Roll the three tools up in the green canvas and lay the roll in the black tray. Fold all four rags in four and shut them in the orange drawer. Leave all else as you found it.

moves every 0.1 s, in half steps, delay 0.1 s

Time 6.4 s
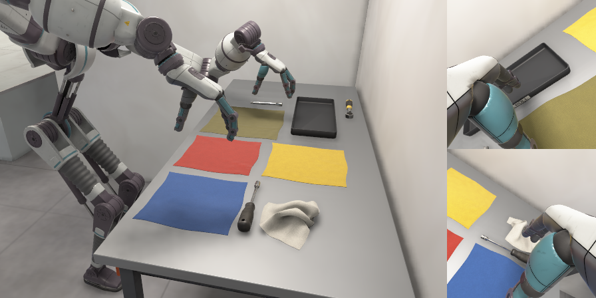C526 R490592468500600499596499472119t521486652i530630654m506630655e358497461 L552615616500600501404500527119t522514652i530370654m506370654e483619711

hold
R504506497t500501500 L515500505t500499500
R510514490t500506502i500496501m500498500 L537502514500500498500t500494502i500504501m500502500
R518520485t500501500i500499500 L552504519499500496500t500499500i500501500
R521520484500498500500t500503501i500496501m500495500 L556506518497500494500t500497501i500504501m500505500
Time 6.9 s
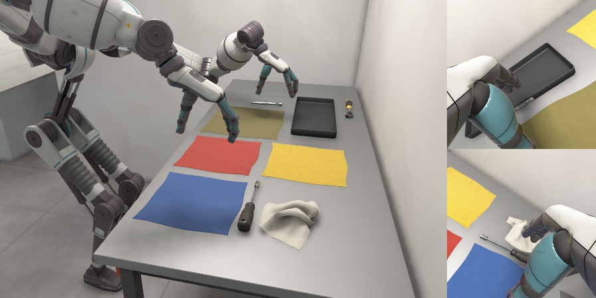C526 R491594466500600499596499472118t521490653i530627654m506629654e359498461 L557616618500600501404500527118t522510653i530373654m506371654e483619711

R520520486t500504500i500496500m500495500 L556506518497500494500t500496500i500505500m500505500
R518520485i500495500m500495500 L557506520m500505500
R518520485t500505500i500495500m500495500 L555504520499500494500t500495500i500505500m500505500
R518520485500498500500t500503501i500498501m500498500 L555504520499500494500i500501500m500501500
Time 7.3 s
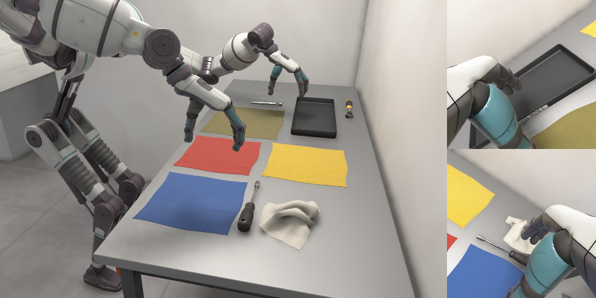C526 R495598463500600499596500473108t522494653i530622654m506623654e364500460 L569617622503600499404503527108t522506653i530379655m506377654e483617712

R518520485t500513502i500492501m500495500 L557504520499500494500t500488502i500508501m500504500
R518520485t500503500i500497500m500497500 L557504520499500494500t500498500i500502500m500502500
R518520485m500495500 L556504518499500494500t500497500i500504500m500505500
R518518485t500498499i500499499m500495500 L554504519497500494500i500502499m500505500
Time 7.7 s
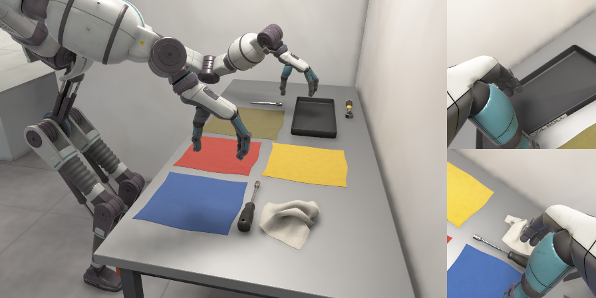C526 R499602460500600499596500474095t522502654i530616655m506619654e368502459 L580618626506600499404506527097t522499654i530384655m506380654e484616712

R518520487500498500500t500502499i500497499m500495500 L555504520497500494500t500498500i500504500m500505500
R518522485i500496500m500495500 L555506520499500494500t500497500i500504500m500505500
R518522485t500504500i500495500m500495500 L557504520499500494500i500505500m500505500e509488496
R518520485i500497500m500499500 L556504518499500494500t500497500i500504500m500505500e509486496
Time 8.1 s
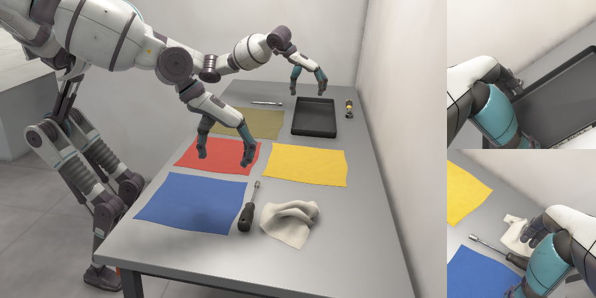C526 R503607457499600500597500475090t522502653i530613655m506612654e373504459 L592619630509600498404509528089t522497654i530388655m506387654e486615710

R518518485500498498500t500512501i500492501m500497500 L557504520499500494500t499495499i500505500m500505500
R518518485t500501500i500498500m500498500 L555506520499500494500t499497499i500504500m500505500
R518522485t500502500i500496500m500495500 L557504520499500494500t500497500i500505500m500505500
R519520484t500501499i500497499m500495500 L557504520497498494500t500495500i500504500m500505500
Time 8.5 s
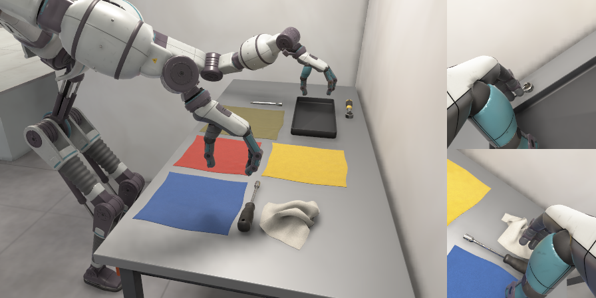C526 R506611454500600500597500476079t522509654i530607655m506609654e377506458 L604620634512599497405512528079t521493653i530394655m506393654e488612708

R519520484500498500500i500496500m500495500 L557506520497498494500i500505500m500505500
R518520485t500503500i500495500m500495500 L555506520499500494500t500495500i500505500m500505500
R518520485t500505500i500495500m500495500 L554502519499500494500t500495500i500505500m500505500
R518520485t500505500i500495500m500495500 L554502519499500494500t500495500i500504500m500505500
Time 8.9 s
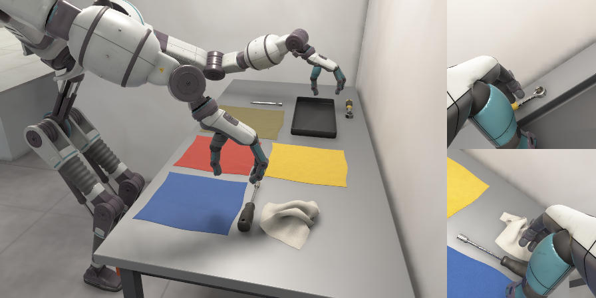C526 R510615451500600500597500476070t522511653i530602655m506603654e382509457 L616620638515599496405516527067t521487653i529400655m506399654e491610705

R518520487t500504500i500495500m500495500 L557504520499500494500t500496500i500505500m500505500
R518520487500498500500t500504500m500495500 L557504520499500494500t500496500m500504500
R518520485t500504500i500495500m500495500 L557506520499500494500t500496500i500505500m500505500
R517522483t500504500 L557504520499500494500t500496500
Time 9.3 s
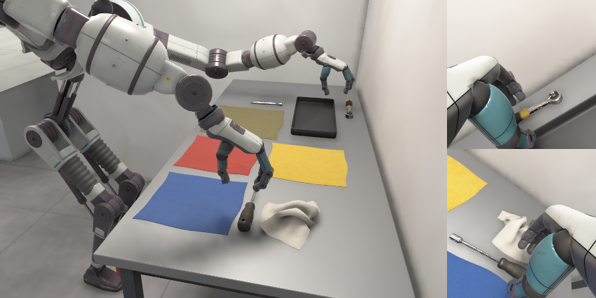C526 R514619448499600500597501477059t522517653i530596655m506596655e386512457 L627621642518598495406518527056t521482653i529406655m506405654e494606700

R514516489t500504500 L541502513t500496500
R507506495t500501500 Lt500496500
Rt500506499i500496499m500497499 L502500502t500498500i500502500m500501500
Rt500501500i501500500m500499500 Lt500492499i500506499m500503499
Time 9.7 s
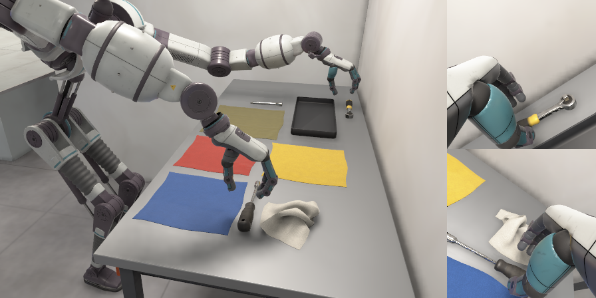C526 R516622446499600500597501477052t522520653i530593655m506594654e390515457 L634622644519598494406520528049t521477653i529408655m506408654e497602696

Rt500502500i500499500 Lt500498500i501500500m499500500
Ri500502501
hold
Ri500501500 L502502500i500499500
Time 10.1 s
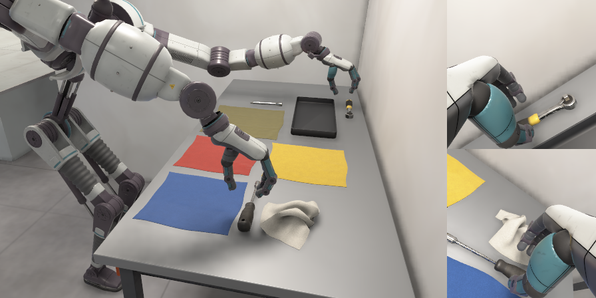C526 R516622446500600500597500477049t522523653i530592655m506593654e389515457 L634622645520598494406521527045t521474653i530410655m505409654e497603696

hold
hold
R500502500 L502502500
R502510500i500499500 L510508498500498500500m501501500
R504520501t500501500m500499500 L520516498500498502500t500499500i500501500
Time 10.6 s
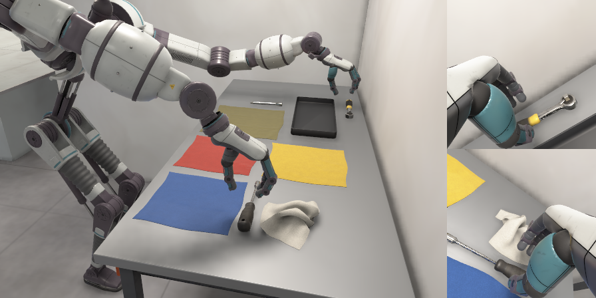C526 R516622446500600500597500477049t522523653i530593655m506593654e390515457 L635622645520598494406521527046t521475653i530409655m505409654e497603696

R506524501502500500500t500503500i500498500 L524520498t500497500i500502500
R506526501t500501500i500499500 L524520498500498502500t500499500i500501500m500501500
R504524501500502498500t500502500i500499500 L520520498t500497500i500501500
R504520501500502498500t500507499i500496499m500497499e518496507 L516518499500498502500t500494499i500504499m500503499
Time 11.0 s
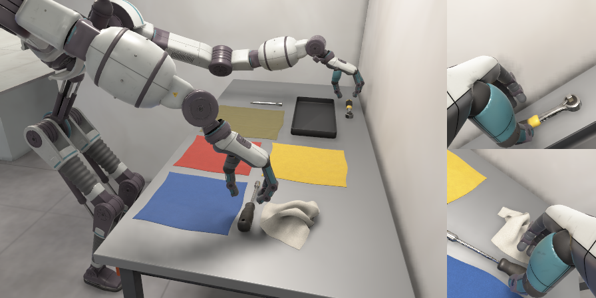C526 R517627446500600501597500477046t522525653i530591655m506592654e392517457 L639626644518598495405519526043t521473653i530411654m506410654e499600691

R502520502t499500500i500499500m499500500e520498507 L512520500t500499500i499500500m499500500
R502522500t500505500i500496500m500498500e515504503 L510520500t500496500i500503500m500502500
R500524500t500498501i500501501m500499501 L506522499t500503501i500499501m500500501
R500522498m500499500 L504522499t500502500
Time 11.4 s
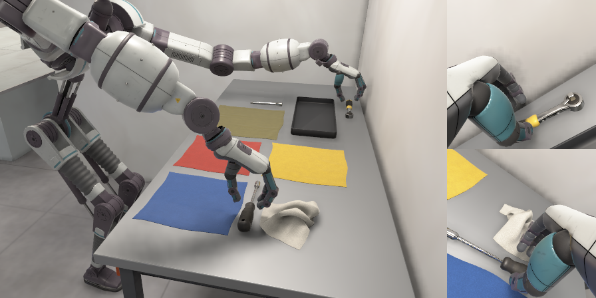C526 R518631446500600500597500477040t522529653i530588654m506590654e395517458 L642631644517598495405518525037t521469653i530413654m506412654e500599687

R500520500 L502520498i500499500
R500520500 L502522500
R500522500 L502522500
R500522500 L500522500
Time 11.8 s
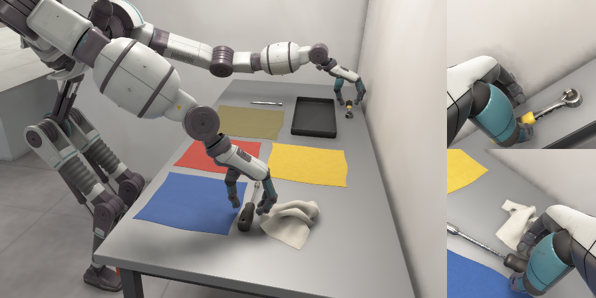C526 R518636446500600500597500477042t522527654i530590655m506590654e397518458 L642635644517598495405518525040t521472653i530412655m506411655e500600686

R500520500 L500522500
R500518500 L500522500
R500512500 L500514500
hold
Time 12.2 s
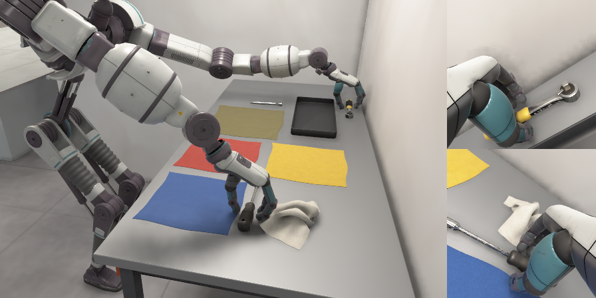C526 R518639446500600500597500477043t522526654i530589655m506590654e399519458 L642639644518598495405518525040t521472653i530412655m506411655e500602685

hold
R500506500
Rt500502500i500497500m500499501 Lt500500501i500501500m500502500
Rt500505500i500495500m500495501 Li500501500m500501500
Rm500495500 Lt501493499i500505499m500503499
Rt500508499i500494499m500497499 Lt502482496i500512498m500507498
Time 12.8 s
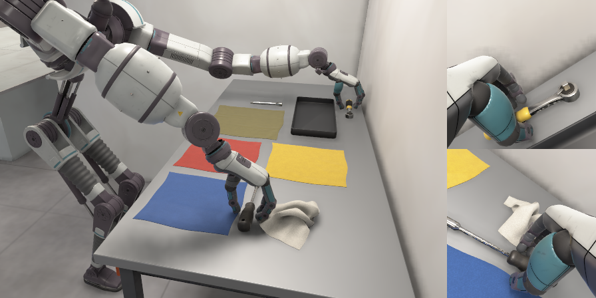C526 R518639446501600500597500477038t521529654i530586655m506587655e399519458 L642639644517598495405518525037t521471653i530413654m506413655e500602685

Rt501520495i500487497m500494498 Lt502475493i500516496m500509497
Rt502525493i500485495m500493497 Lt501482495m500507498
Rt500496501i500504501m500500501 Lt499512503i500494502m500497502
Rt500492502i500506501 Lt499515503i500492502m500496502
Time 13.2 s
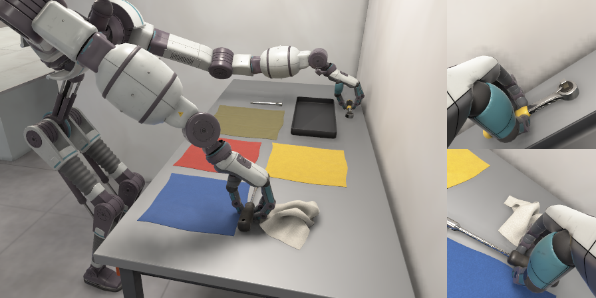C526 R518640446500600500597500477022t522539652i530580653m506583654e400520458 L642640644518598495405518525016t522457651i530422653m506419653e500602685

Rt500498501i500501501m500500501 Lt499507502i500496501m500498501
Rt501513497i500491498m500495499 L502502500500500502500t500490498i500507498m500503499
Rt502524493i500483496m500492497 Lt502479495i499514497m500507498
Rt502519494i500487496 Lt502477493i499514496m500508497
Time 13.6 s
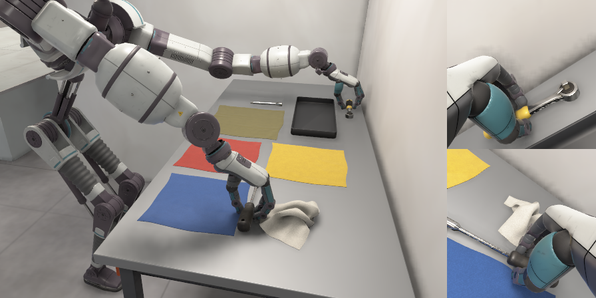C526 R518639446501600500597500477023t522538652i530580654m506583654e400519458 L642639644517598495405518525020t522460652i530421653m506418654e500602685

Rt501514496i500491497m500494498 L500500500t502486495i500509497m500505498
Rt502522493i499485495m501491497 Lt502484495i500512496m500506498
Rt503529489i499481493m501488496 Lt502483494i500513496m500507498
Rt503530489i500480493 Lt502482494
Ri500480493 Lt502481494i500514496m501508498
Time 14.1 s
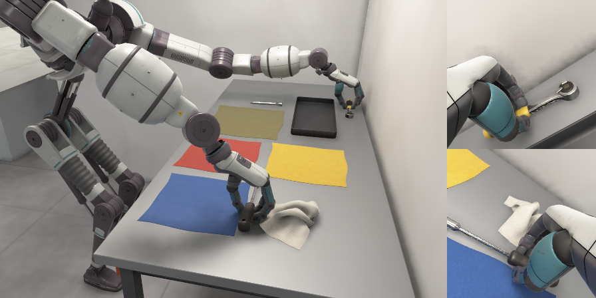C526 R518639446501600500597500477021t522539652i529579654m506582654e400519458 L642639644517598495405518526015t522457651i530422653m506420653e500602685

L500502500t503479493i500515495
Lt503478492i499516495m500509497
Lt503477491i499517494m500510496
Rt503530488i499479493m500487496
Lt503475491i500518494m501511497
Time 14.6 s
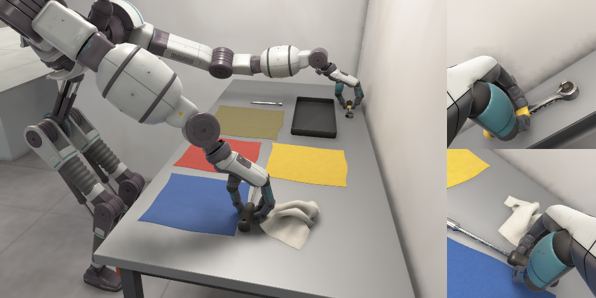C526 R518639446501600500597500477020t522540652i530579654m506582654e400519458 L642639644517598495405518526014t522456651i530423654m506420654e500602685

hold
Lt503474490i499520493m500512496
hold
R500498498 L500498500
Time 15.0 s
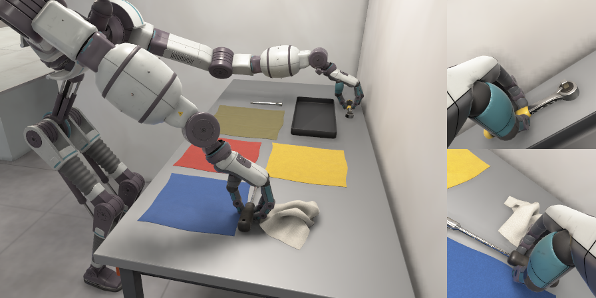C526 R518639446501600500597499477020t522540652i529579654m506582654e400519458 L642639644517598495405518526014t521456652i529423654m506420655e500602685

R500492498t503531488 L498490500t504473489
R500484500 L498482502
R500478502 L496476503
R500476502 L492474503m501511495
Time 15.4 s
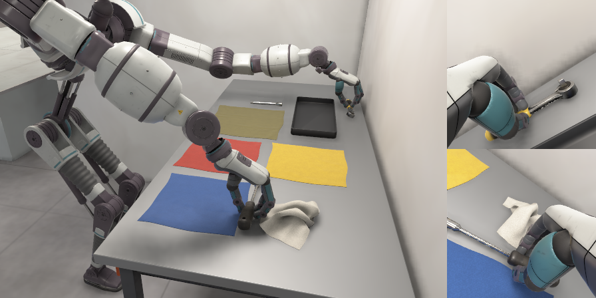C526 R518637446500600500597500477020t522540652i529579654m506582655e399519458 L642636644517598495405518526000t522446649i529431651m506426653e500601686

R501476504 L492478501t502486494i500511496m500503499e497494517
R501476506 L490474500t503485494m500501500
R499474506 L486470499t500511505i501494503m500495505
R497474507 L482468501t500508505i501497503m500497504
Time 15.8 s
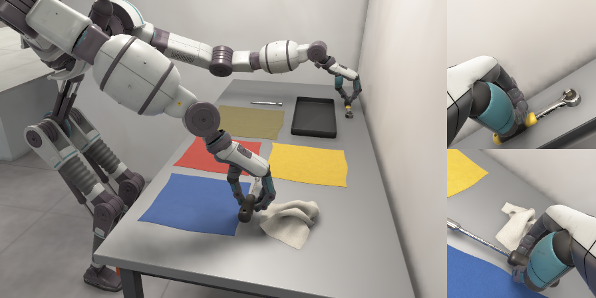C526 R518633447500600500597500477020t522540652i529579654m506582655e397517458 L640631645517598495405518525000t522444648i529431652m506432651e499600689

R498472509 L482464499t500506504i501499502m500500503
R497482507 L486476501t500499502i500503501m500504501
Lt500497500i500505500m500505500
R500500500 Li500506500m500505500
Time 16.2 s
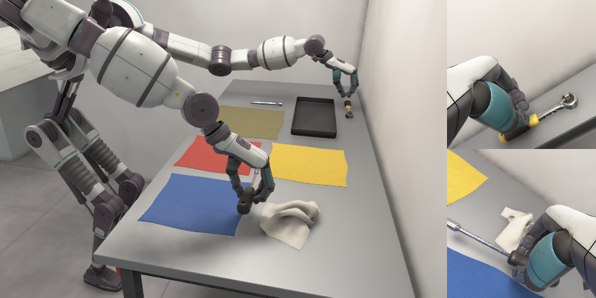C526 R517628448500600500597500477020t522540652i529579654m506582655e394515458 L637625645517598495405518525000t522450653i530429655m506432655e499601692

Lt500494498i500505498m500502499
Lt502481493i500512495m500505497
Lt504470487i499519491m500509495
L500500500t503475489i499516493m500507496
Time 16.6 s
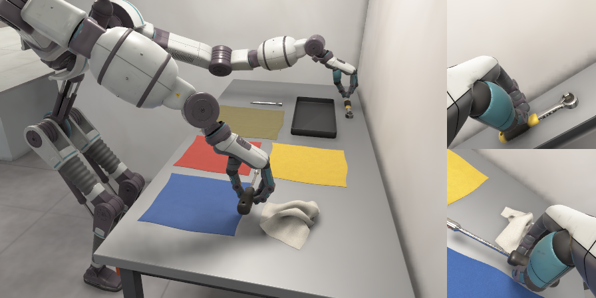C526 R518628448500600500597500477020t522540652i529579654m506582655e394515458 L637626645517598495405518525000t521446652i530433654m506436653e499601692

L504504499500500502500t502486494i500510496m500502499
L508508499501498504500t501500499i501503499m500497501
L510508498t500512501i500494501m500491502
L509508496503498504500t500509501i500497501m500495502
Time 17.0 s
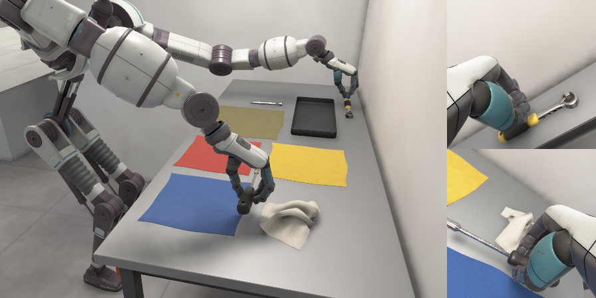C526 R518628448500600500597500477020t522540652i529579654m506582655e394515458 L638627645515599495404516525000t521446652i531433654m505435653e499600691

L510510498503498504500t500510501i500494501m500494501
L510510498501498504500t500505500i500497500
L508512501501498504500t500506501i500495500m500495500
L506510499t501502501i500498500m500498500
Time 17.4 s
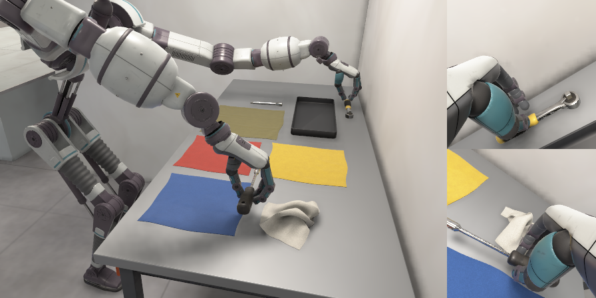C526 R518628448500600500597500477020t522540652i529579654m506582655e394515458 L640629644512599496404513524009t520457653i530427655m505428655e501597687

L504512497502498502500t501504500i500496500m500496500
L504514499503498504500t501506500i500494500m500493500
L504514499t500508500i499491500m501490500
L502518500t500510500i499490500m501489500
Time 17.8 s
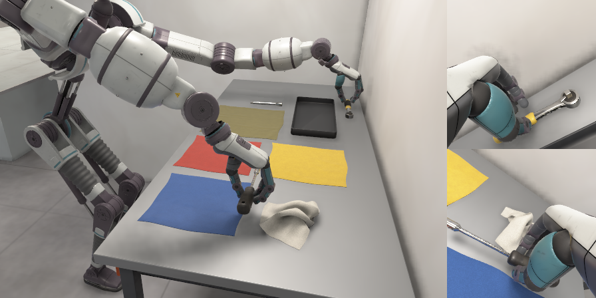C526 R518628448500600500597500477020t522540652i529579654m506582655e394515458 L641631644510599498403510523021t521463653i530421655m505422655e502596684

L500522500
L502524500m500496500
L502524500500500502500
L502524500
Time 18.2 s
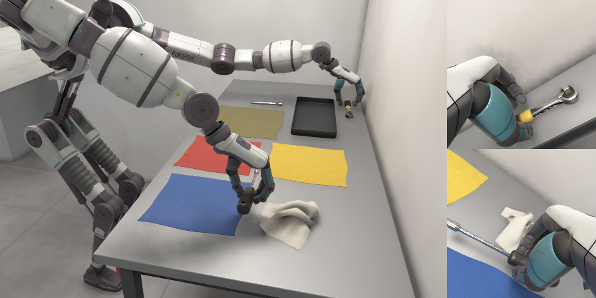C526 R518628448500600500597500477020t522540652i529579654m506582655e394515458 L641636644510599498403510523038t521471653i530413655m506412655e502597683

L500520498
L500518500
L500512500
L502512502
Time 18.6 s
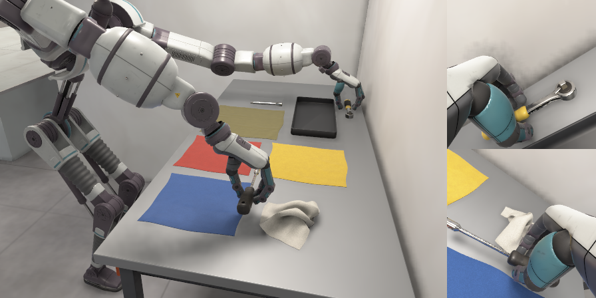C526 R517628448500600500597500477020t522540652i529579654m506582655e394515458 L641639644509600498403509523038t521471653i530413655m506412655e502597682

hold
hold
Lt500501501
L500512502500500500500
hold
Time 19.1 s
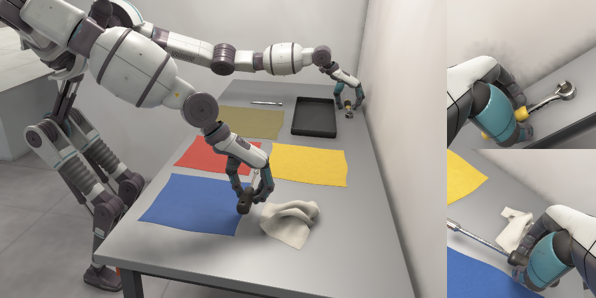C526 R517628448500600500597500477020t522540652i529579654m506582655e394515458 L641639644509600498403509523038t521471653i530413655m506412655e502597681

hold
L504512501500498502500t500501500i500501500m500502500
L504514501501498506500t500498500i500503500
L504514499503500508500i500503499m500501499
L504512499503500508500t501492498i500506498m500502499
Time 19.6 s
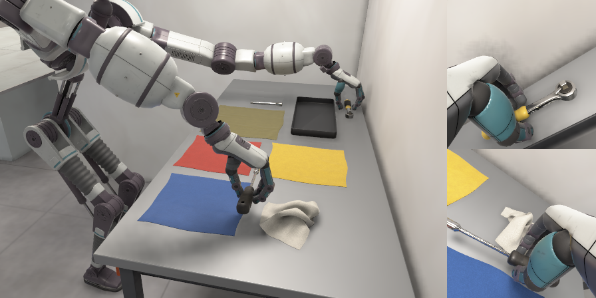C526 R517628448500600500597500477020t522540652i529579654m506582655e394515458 L641640644506600498403506522037t521471653i530414655m506414655e503595679

L506512499503500508500t501484497i500509498m500504499
L504510501501500508500t502479495i500511498m500506499
Lt502476493i500515496m500508498
Lt503475491i500517494m500507497
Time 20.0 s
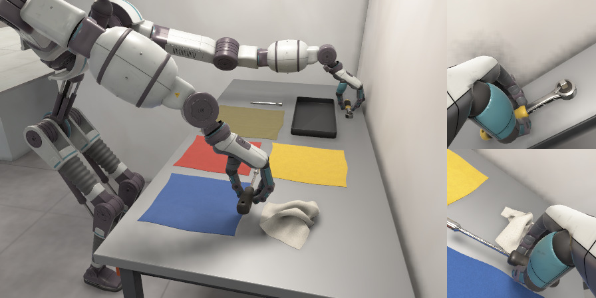C526 R517628448500600500597500477020t522540652i529579654m506582655e394515458 L641641644500600500403500523019t522459651i530421653m506418653e505588673

Lt503477491
Lt503476491i499519494m500508498
Lt502478492i499518494
Lt503475491i500520494m500509498
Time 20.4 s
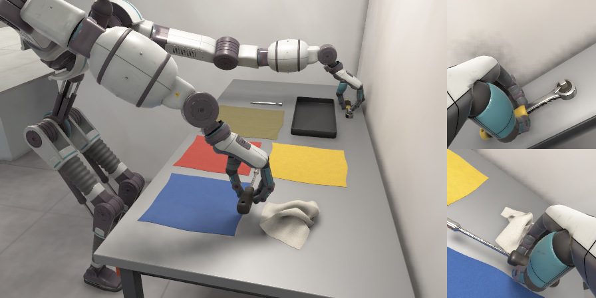C526 R517628448500600500597500477020t522540652i529579654m506582655e394515458 L641641644499600499403500522017t522458651i530421653m506420653e506588673

Lt503474490i500520493
hold
hold
hold
L500506502
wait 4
L500502502
L500498502
L498494502
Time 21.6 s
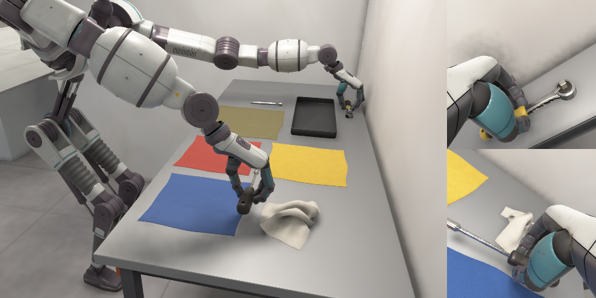C526 R517628448500600500597500477020t522540652i529579654m506582655e394515458 L642640644499600500403500523017t522458651i530422654m506420654e506588673

L498488502t503479493i500516495m501506498
L498484500t502483495i500513496m500505498
L498482500
L496482501
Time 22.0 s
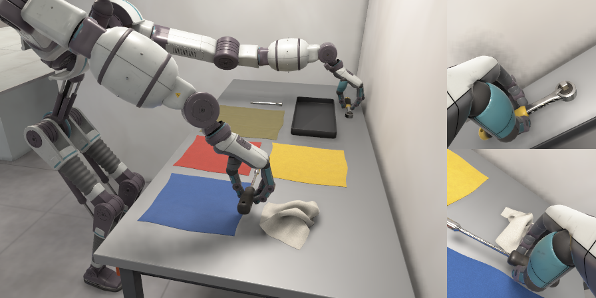C526 R518628448500600500597500477020t522540652i529579654m506582655e394515458 L641638644499600500403499523017t522459652i530422654m506421654e506588674

L496482501t502480493i499515495
L496482499500500500500t503477491i499517494m501506498
L496480501t503474489i499519493
L496478503t504473489i500520493m501507497
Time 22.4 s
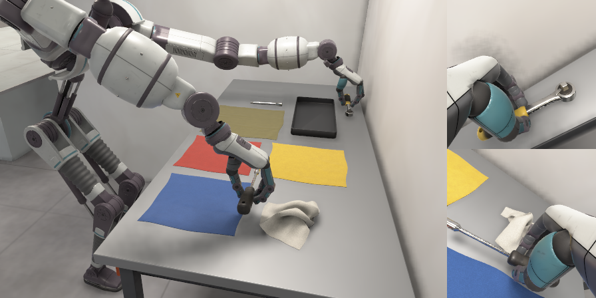C526 R518628448500600500597500477020t522540652i529579654m506582655e394515458 L640635644499600500403499522017t522458652i529422654m506421653e505588675

L496476503t504471489i500523492m500510497
hold
L498494500
hold
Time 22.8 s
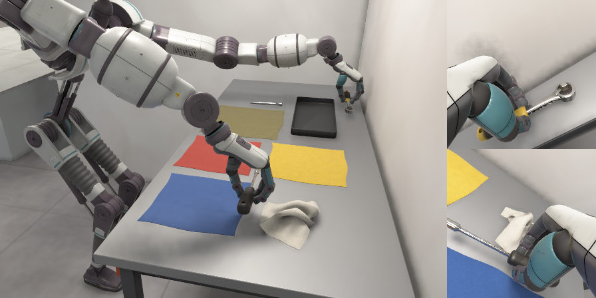C526 R518628448500600500597500477020t522540652i529579654m506582655e394515458 L640632644499600500403499522016t522459652i530422654m506422653e505588677

hold
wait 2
L498496500
L498496500
L498496500
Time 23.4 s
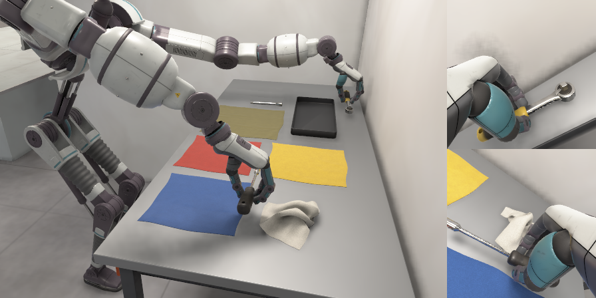C526 R518628448500600500597500477020t522540652i529579654m506582655e394515458 L640632644499600500403499522016t522459652i530422654m506422653e505588677

hold
hold
L492488499
L484478499
L477474498
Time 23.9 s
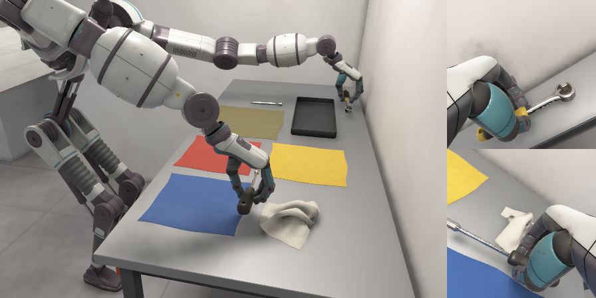C526 R518628448500600500597500477020t522540652i529579654m506582655e394515458 L639630644499600500403499522016t522459652i530422654m506422653e505589678

L475476498
L473478497498500500500
L471478495
L466486494e488520535
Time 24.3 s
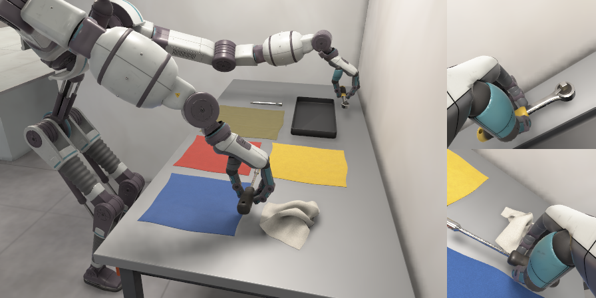C526 R518628448500600500597500477020t522540652i529579654m506582655e394515458 L634626643500600500403500522016t522459652i530422654m506422653e503593684

L466490494e488516535
L462494493t503470488m501508497e485522531
L456496494
L450500491
